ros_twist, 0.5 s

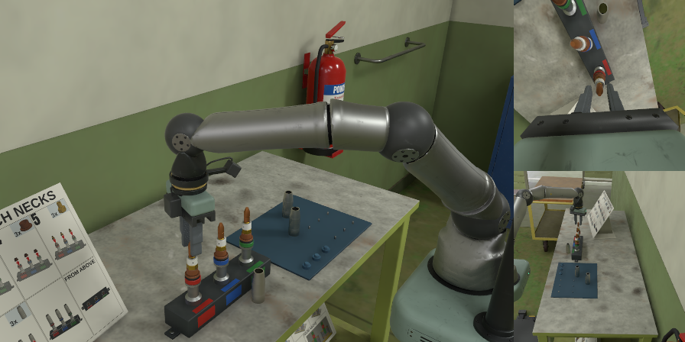R 439 477 1000, 0 0 -100, -94 33 0, 27. Base. Camera -137 1035 1525, 55 -72 -42, -79 -61 2

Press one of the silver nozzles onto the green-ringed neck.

twist: {linear: {x: 0.023, y: -0.123, z: 0.121}, angular: {x: 0.00, y: -0.01, z: 0.32}}
gripper: {position: 0.043}
cmd_vel: {linear: {x: 0.000, y: 0.000}, angular: {z: 0.000}}
